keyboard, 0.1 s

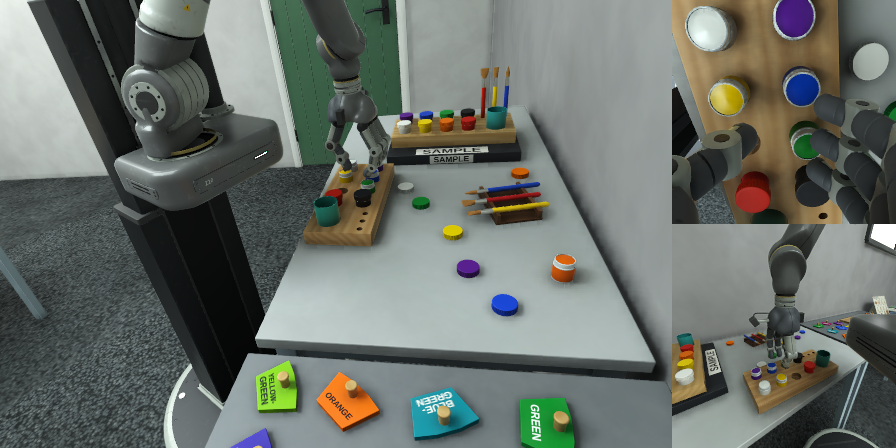R -5 432 955, 2 100 -1, 90 -2 -43, 43, tips 0 -34 176, 30 32 178, 0 32 178, -30 32 178. Base. Camera 530, -8 53 84, 99 14 0

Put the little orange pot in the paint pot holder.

> d16 r1 s17
